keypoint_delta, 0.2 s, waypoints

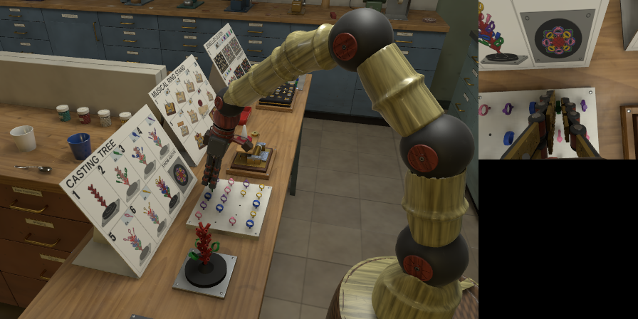R -87 692 939, -23 97 5, 24 1 97, 9. Base. Camera 1594, 0 55 84, 100 0 0

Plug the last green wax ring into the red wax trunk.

R500477494503500512499500495 B501500500
